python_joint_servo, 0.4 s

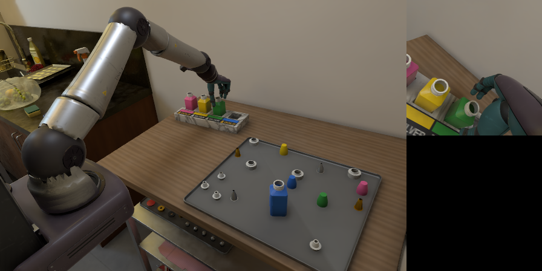R joints -12 61 -5 61 0 19 6, 776 128 106, 4 -1 -100, 100 9 4, 62, tips 14 7 124, 24 85 126, 6 85 126, -10 42 59, -21 40 53. Torso joints 770. Base. Camera -98 -552 627, 63 57 -53, 62 -78 -11
arm.servo_j([-0.217, 1.064, -0.090, 1.067, 0.003, 0.331, 0.104])
arm.gripper.move(0.062)
arm.move_thumb(0.014, 0.007, 0.124)
arm.move_index(0.024, 0.085, 0.126)
arm.move_middle(0.006, 0.085, 0.126)
arm.move_ring(-0.010, 0.042, 0.059)
arm.move_little(-0.021, 0.040, 0.053)
torso.move(0.770)
base.move(0.000, 0.000, 0.000)

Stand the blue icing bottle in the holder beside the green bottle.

arm.servo_j([-0.255, 0.852, -0.252, 1.409, 0.029, 0.237, 0.250])
arm.gripper.move(0.065)
arm.move_thumb(0.015, 0.007, 0.124)
arm.move_index(0.024, 0.086, 0.126)
arm.move_middle(0.006, 0.087, 0.125)
arm.move_ring(-0.010, 0.040, 0.066)
arm.move_little(-0.021, 0.039, 0.057)
